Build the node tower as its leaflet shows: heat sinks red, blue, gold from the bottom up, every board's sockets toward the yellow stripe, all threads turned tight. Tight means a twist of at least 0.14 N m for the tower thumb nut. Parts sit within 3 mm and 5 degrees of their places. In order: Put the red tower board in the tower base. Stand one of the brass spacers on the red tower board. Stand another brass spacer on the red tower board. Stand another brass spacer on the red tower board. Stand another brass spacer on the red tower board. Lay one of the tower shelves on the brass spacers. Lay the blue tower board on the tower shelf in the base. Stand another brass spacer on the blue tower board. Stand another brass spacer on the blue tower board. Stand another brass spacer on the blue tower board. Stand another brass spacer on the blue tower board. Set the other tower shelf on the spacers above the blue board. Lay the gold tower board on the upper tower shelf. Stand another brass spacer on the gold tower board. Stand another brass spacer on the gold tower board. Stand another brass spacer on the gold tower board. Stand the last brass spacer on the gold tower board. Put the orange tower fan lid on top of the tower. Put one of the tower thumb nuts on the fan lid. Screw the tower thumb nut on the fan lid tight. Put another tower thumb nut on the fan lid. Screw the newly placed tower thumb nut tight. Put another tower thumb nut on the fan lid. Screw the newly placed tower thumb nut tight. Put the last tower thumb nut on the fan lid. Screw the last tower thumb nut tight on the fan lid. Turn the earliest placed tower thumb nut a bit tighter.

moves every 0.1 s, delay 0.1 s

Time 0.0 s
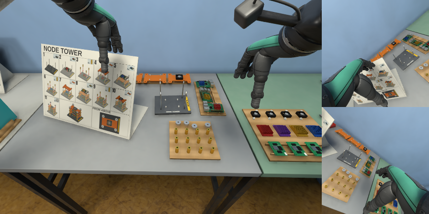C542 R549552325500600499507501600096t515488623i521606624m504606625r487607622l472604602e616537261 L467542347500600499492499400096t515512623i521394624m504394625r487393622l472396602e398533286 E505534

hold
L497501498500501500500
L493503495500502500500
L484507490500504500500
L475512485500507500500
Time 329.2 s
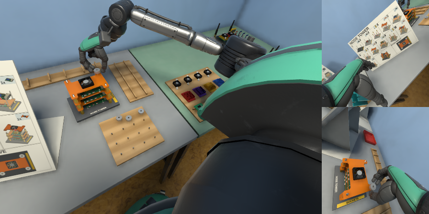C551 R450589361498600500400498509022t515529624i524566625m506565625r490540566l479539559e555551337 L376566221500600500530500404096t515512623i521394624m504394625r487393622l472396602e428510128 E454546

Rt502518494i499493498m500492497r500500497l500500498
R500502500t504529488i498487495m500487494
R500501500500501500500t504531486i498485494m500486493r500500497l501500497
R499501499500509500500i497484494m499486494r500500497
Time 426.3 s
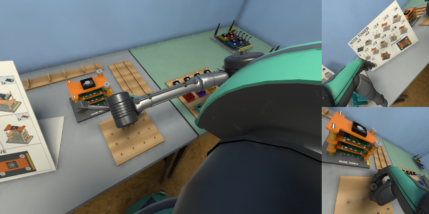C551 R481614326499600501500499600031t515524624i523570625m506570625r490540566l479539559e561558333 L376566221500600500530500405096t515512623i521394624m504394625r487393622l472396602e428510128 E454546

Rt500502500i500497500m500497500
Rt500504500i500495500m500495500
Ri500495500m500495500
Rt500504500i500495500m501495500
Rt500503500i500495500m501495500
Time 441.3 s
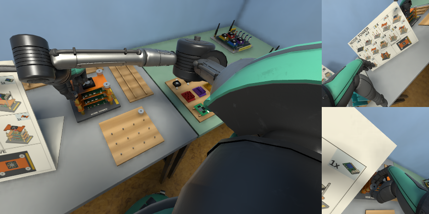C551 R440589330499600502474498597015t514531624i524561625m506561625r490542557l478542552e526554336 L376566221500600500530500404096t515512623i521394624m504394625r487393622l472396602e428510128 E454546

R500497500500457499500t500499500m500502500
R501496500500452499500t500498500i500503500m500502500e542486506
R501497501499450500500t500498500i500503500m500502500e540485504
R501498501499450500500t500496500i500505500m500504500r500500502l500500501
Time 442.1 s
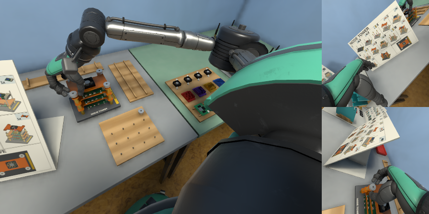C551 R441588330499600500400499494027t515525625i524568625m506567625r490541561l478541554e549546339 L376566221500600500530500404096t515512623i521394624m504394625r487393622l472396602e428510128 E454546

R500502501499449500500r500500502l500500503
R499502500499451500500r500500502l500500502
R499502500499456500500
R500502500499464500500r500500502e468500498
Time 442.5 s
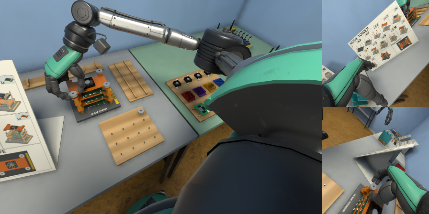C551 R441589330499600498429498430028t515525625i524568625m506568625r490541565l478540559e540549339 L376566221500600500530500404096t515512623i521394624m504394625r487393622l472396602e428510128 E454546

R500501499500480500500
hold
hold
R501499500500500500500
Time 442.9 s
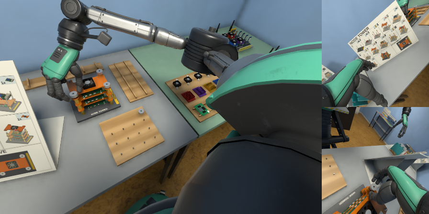C551 R441589330499600498449498414028t515525625i524568625m506568625r490541566l478540559e532549339 L376566221500600500530500405096t515512623i521394624m504394625r487393622l472396602e428510128 E454546

hold
R500500500t500505500i500496500m500497500
Rt500506500i500495500m500496500
R500500501500501500500t500506500i500495500m500496500
Rt500501500i500499500m500498500
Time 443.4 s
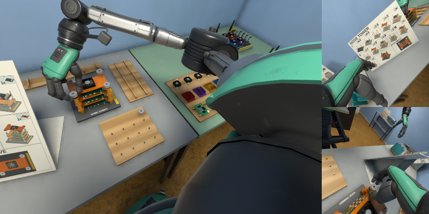C551 R441589330499600498449498414022t515529625i524565625m506566625r490541566l478540559e532549339 L376566221500600500530500404096t515512623i521394624m504394625r487393622l472396602e428510128 E454546

R500500500500505500500t500504499i500498500r500500499
R500500499500518500500t501508498i499496499m500498499r500500497l501500498
R501500500500532500500t501512496i499493498m500495498
R501500500500542500500r500500497l501500497
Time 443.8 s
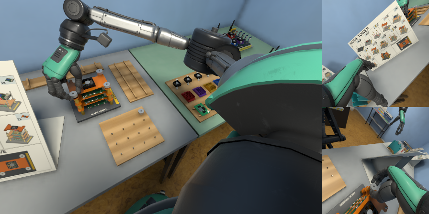C551 R441589330499600498439498421017t515531624i524562625m506563625r490541565l478540559e535549339 L376566221501600500530500404096t515512623i521394624m504394625r487393622l472396602e428510128 E454546

R500500499501547500500t502509497m500497499r500500497
R500499499501549500500t502509498r500500497l500500498
R500499499500549501500t502510497m500497499r500500497l500500498e518491500
R499500499500548501500t503511497r500500497l500501498
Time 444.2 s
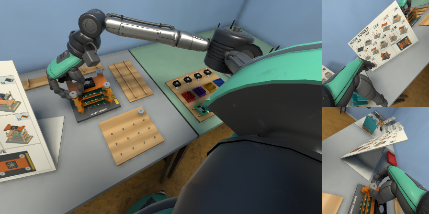C551 R441589330499600500403499475015t514532624i524562625m506562624r490540561l479540556e548547339 L376566221500600500530500404096t515512623i521394624m504394625r487393622l472396602e428510128 E454546

R499500499500548501500t503510497l500501498
R498500499500549500500r500501497l500501498
R498500499500550500500
R498500500500551500500l500501498
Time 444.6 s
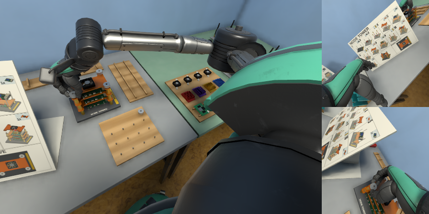C551 R441590330499600500410499544015t514532624i524561625m506562624r490541558l479541553e547548339 L376566221500600500530500404096t515512623i521394624m504394625r487393622l472396602e427510128 E454546

R498500500500550500500t504510498i499496499r499501499e455510496
R498499500500546499500
R498499499500539499500
R499500499501523499500m500498500r500501499
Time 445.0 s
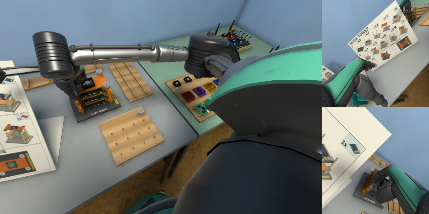C551 R440590330499600501460499592015t513531624i524561625m506561624r490542556l478542551e531552338 L376566221500600500530500404096t515512623i521394624m504394625r487393622l472396602e428510128 E454546

R499500500501509499500t504509498
Rt504508498i500497499m500498499
Rt502506498i500498499r500500501
R500499500499497499500t501504499i500499500m500499500
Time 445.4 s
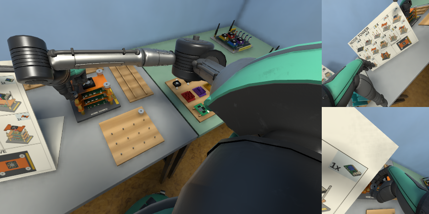C551 R440590330499600502480498598015t515532624i524561625m506562625r490543556l478542551e525554336 L376566221500600500530500404096t515512623i521394624m504394625r487393622l472396602e428510128 E454546

R500498501499484499500t500501500r499500500
R500497501500470499500t499500500i499500500m500500501r500500499e528490508
R501497501500459499500t499499500i500501500m500501500
R502497501500453499500t499499500i500503500m500503500
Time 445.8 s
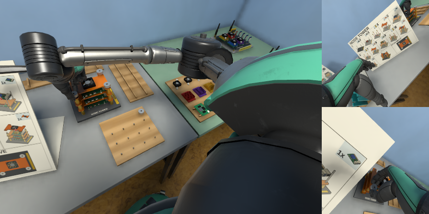C551 R440589330499600502459498591017t516530625i524561625m506563625r490542556l478542551e531552338 L376566221501600500530500404096t515512623i521394624m504394625r487393622l472396602e428510128 E454546

R502497501500450500500t499498500i500503500
R501498501499449500500t500496500i500505500m500504500r500500501l500499501e535487501
R501499501499450500500i500504500r500499502
R500499502499450500500i500503500r500498506l501498505
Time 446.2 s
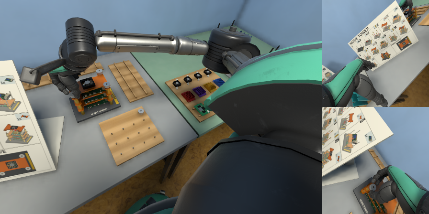C551 R441588330499600501409499542022t515528625i523565625m506566625r490542556l478541551e546547339 L376566221500600500530500404096t515512623i521394624m504394625r487393622l472396602e428510128 E454546

R500500502499451500500r500499504l501499504
R500500502499451501500i500501500l501498504
R500502501499451500500r500500502l501499503
R500502500499451500500
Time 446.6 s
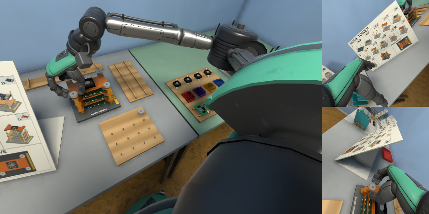C551 R441588330499600500404499471027t515526625i523568625m506568625r490541561l479539556e547546339 L376566221500600500530500405096t515512623i521394624m504394625r487393622l472396602e428510128 E454546

R500502499499454500500r500500502l500500502
R499502500499460501500r500500502
R499502500500475500500r500500502l500500501
R500500500500491500500r500500502
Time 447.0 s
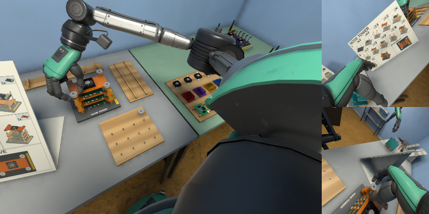C551 R441589330499600498442497419027t515526625i524568625m506568625r490541564l479539558e534549339 L376566221500600500530500404096t515512623i521394624m504394625r487393622l472396602e428510128 E454546

hold
Rl500501501
hold
hold
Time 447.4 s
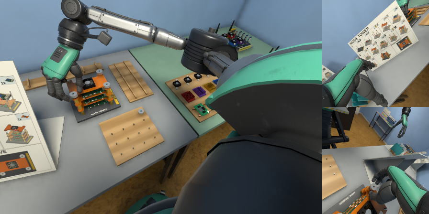C551 R441589330499600497449497414027t515526625i524568625m506568625r490541565l479539559e531549339 L376566221500600500530500405096t515512623i521394624m504394625r487393622l472396602e428510128 E454546

Rt500506500i500495500m500495500
R500500500
Ri500495500m500495500
R500500500500503500500t500503499i500499500m500499500
R500500500500516500500t500507498i500498499m500498499r500500499l500500498e516497502
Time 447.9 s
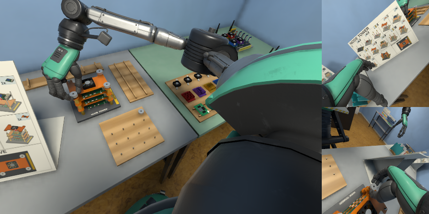C551 R441589330499600498449497414018t515530625i524563625m506563625r490541566l479539560e531549339 L376566221500600500530500405096t515512623i521394624m504394625r487393622l472396602e428510128 E454546

R500500500501530500500t501511497i499496499m500496498r500500497l501500497
R501500499501541500500
R501500499500547500500t502510497i499495499m500496499r500500497l501501497
R500500499500548501500r500500497
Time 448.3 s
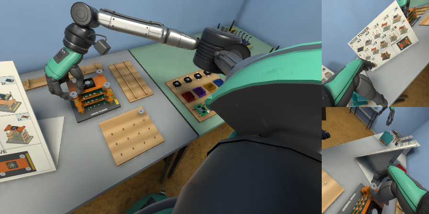C551 R441590330499600499420499440015t515533624i524563625m506561625r490541563l479539557e541548339 L376566221500600500530500404096t515512623i521394624m504394625r487393622l472396602e428510128 E454546

R499500499500548501500t502508498l500500498
R499500499500548500500m500497499r500500497l500500498
R499500499500548500500t502507498i500497499m500498499l500500498e497499501
R499500499500549500500i500498499r500501497l500501498
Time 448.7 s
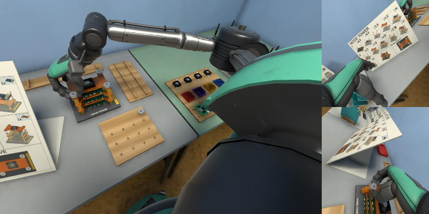C551 R441590330499600500400499506014t514532624i524562625m506561625r490540560l479540555e550546339 L376566221500600500530500404096t515512623i521394624m504394625r487393622l472396602e427510128 E454546

R499500499500550500500t503506499m500499500l500501498
R498500500500551500500r499501499
R498500500500551500500t503507498m500498499r499501500e456510497
R498500500501547499500
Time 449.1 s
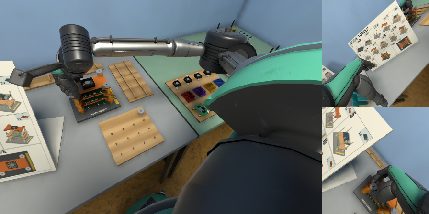C551 R441590330498600500429499570015t514532624i524562625m506561625r490541557l479541552e541549339 L376566221500600500530500404096t515512623i521394624m504394625r487393622l472396602e428510128 E454546

R499500499501541499500t504506498m500499499
R499500500500526499500t504508498m500498499l500500501
R499500500500511499500t504509498i499497500m500497499
Rt503511497m500495498r500501499l500500499
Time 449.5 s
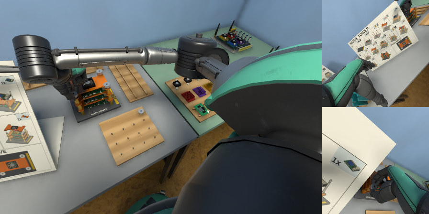C551 R440590330499600501477498597015t515532624i524561625m506562625r490542558l478541552e526553337 L376566221500600500530500404096t515512623i521394624m504394625r487393622l472396602e428510128 E454546

Ri499497499
R500500500500499498500t503508498m500496499
R500499501500488498500t501503499i500499499m500499499l500500501
R500498501500473499500t500499500i500501500m500501500r500499501e525491507
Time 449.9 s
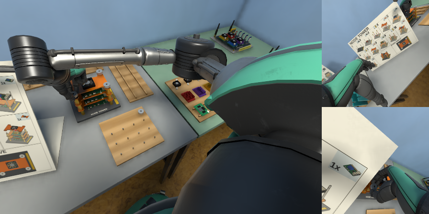C551 R440590330499600502479498598014t515532624i523561625m506562625r490543557l478541551e525553336 L376566221500600500530500405096t515512623i521394624m504394625r487393622l472396602e428510128 E454546

R500497501499460500500m500502500
R501496501499453499500t500499500i500503501m500502500
R502496501500450499500t500498500i500503501m500502500
R502497501500450500500t499497500i500504500m500504500e537486502
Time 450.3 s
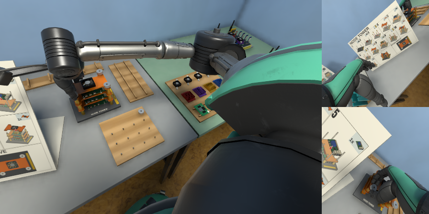C551 R440589330499600501433499574018t516530624i523562625m506564625r490542558l478541552e538549339 L376566221501600500530500404096t515512623i521394624m504394625r487393622l472396602e428510128 E454546

R501499502499450500500i500503500m500503500
R500499502499451500500t499498500i500503500r500500502l501499502
R500500502499452500500t500498500r500500504l501498503
R500500502499452500500m500501500l500499502
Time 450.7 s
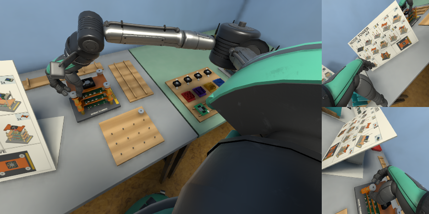C551 R441588330499600500401499511025t515527624i523566625m506567625r490542558l478541553e549545339 L376566221500600500530500404096t515512623i521394624m504394625r487393622l472396602e428510128 E454546

R500501501499451500500r500500503l501498503
R500502500499451500500l501499503
R500503500499453501500r500500502
R499502500499458501500r500500502
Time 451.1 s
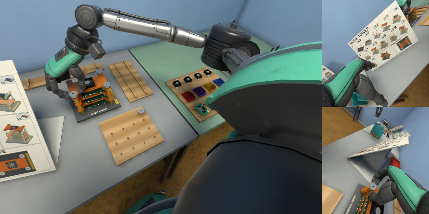C551 R441588330499600499417499444027t515526624i523567625m506568625r490542563l479538557e542547340 L376566221500600500530500404096t515512623i521394624m504394625r487393622l472396602e428510128 E454546

R500501500500471500500l500500501
R500500500500487500500r500499501l500500501
Rr500499501
Rl500501501
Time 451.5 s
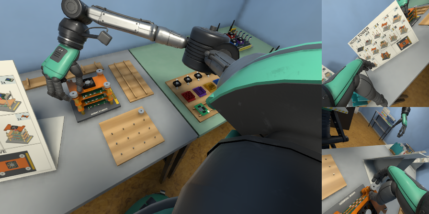C551 R441589330499600497448497414027t515526624i523567625m506568625r490541565l479538559e532548339 L376566221500600500530500404096t515512623i521394624m504394625r487393622l472396602e428510128 E454546

Rt500501500i500499500r500499501
Rt500505500i500495500m500496500
hold
Rt500505500i500495500m500496500
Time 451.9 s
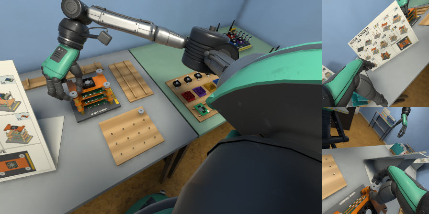C551 R441589330499600497448497414022t515528624i523565625m506566625r490540566l478539560e532548339 L376566221500600500530500404096t515512623i521394624m504394625r487393622l472396602e428510128 E454546

Rt500500499i500499500m500501500
R500500500500510500500t500504499i500497499m500499500r500500499l501500499
R500500500501524500500t501507498i499496499m500497499r500500497l501500497e523496502
R501500500501537500500t500504499i500498499m500498499
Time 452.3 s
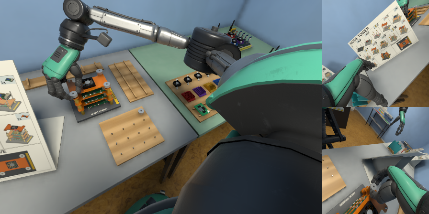C551 R441589330499600498440498420018t515531624i524562625m506564625r490540565l479539559e533549339 L376566221501600500530500404096t515512623i521394624m504394625r487393622l472396602e428510128 E454546

R501500500500545500500i500497500m500499500r500500497l500500497
R501500499500548500500t502503499i500497499r500500497l500500498
R500500499500548500500t503505499i499496499m500499500l500500498
R500500498500548501500t503506499i499495498m500498499r500500497l501501498e513502498
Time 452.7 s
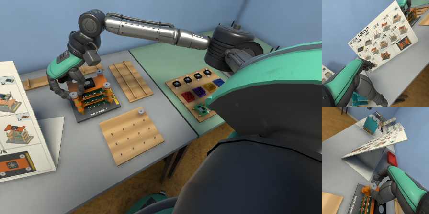C551 R441590330499600499404499473016t514532623i524562625m506563625r490540561l479539555e546546339 L376566221500600500530500404096t515512623i521394624m504394625r487393622l472396602e428510128 E454546

R500500499500550501500t503508498m500498499l501501498
R499500499500551500500t503509498i499495499m500498499r500501497l500501498
R498500499501551500500m500497499l500501498
R498500499501551500500i499494498
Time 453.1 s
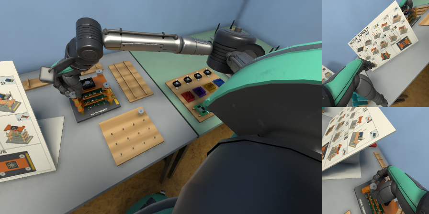C551 R441590330499600499410499544015t513532624i524561625m506562624r490540558l479541553e548548339 L376566221500600500530500404096t515512623i521394624m504394625r487393622l472396602e427510128 E454546

R498500499501551500500t504510497i499495498r500501499l500501499e458509498
R498500499500548499500m500499499l500501499
R498499499500543499500t505510498m500499500r500501499e456505494
R498499499501531499500r499501499
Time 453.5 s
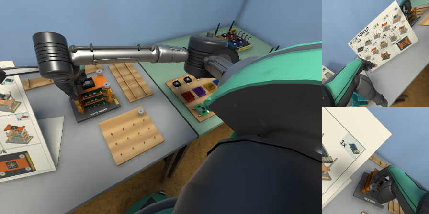C551 R441590330499600500461499592014t513532623i524561625m506561624r490541557l478542551e533552338 L376566221500600500530500404096t515512623i521394624m504394625r487393622l472396602e428510128 E454546

R499499499501515499500
R499500500
hold
Rt506508498r500501499
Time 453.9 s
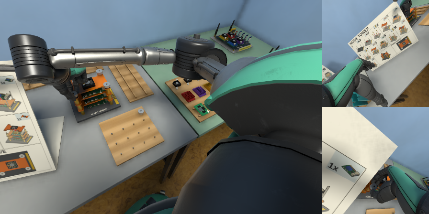C551 R441590330499600501480498598014t513532624i524561625m506562624r490542556l478542551e525553336 L376566221500600500530500404096t515512623i521394624m504394625r487393622l472396602e428510128 E454546

R499499500500492499500t503504499i500498499m500499499r500501500
R499498500500477499500t499500500i500499500m500501500r500499500
R499497500500463499500t499499500i500501500r500499500
R500496501500455500500t500499500i500502500m500502500e541487507
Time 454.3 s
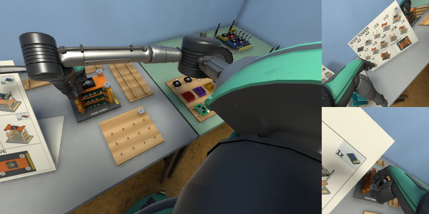C551 R440589330499600501459499591016t513531624i524562625m506563624r490542556l478542551e529552337 L376566221501600500530500404096t515512623i521394624m504394625r487393622l472396602e428510128 E454546

R501496501500451500500t500498500i500503500m500502500e543486505
R502497501500450500500t500498500i500504500m500503500e538488502
R501498501500449500500t500497499
R501499502499449500500i500503500m500502500r500499502l500499502
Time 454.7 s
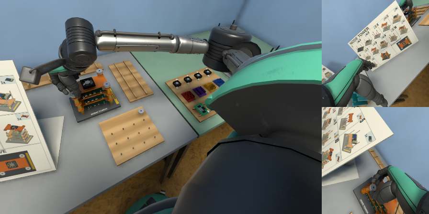C551 R441588330499600501409499542022t513528624i524565625m506565624r490542556l478542551e545547339 L376566221501600500530500404096t515512623i521394624m504394625r487393622l472396602e428510128 E454546

R501499502499450500500t501498500r500499506
R500500502499452500500m500501501l501498505
R499501501499452501500t501499501m500501501l500499504
R500502501499451500500r500500502l500500503
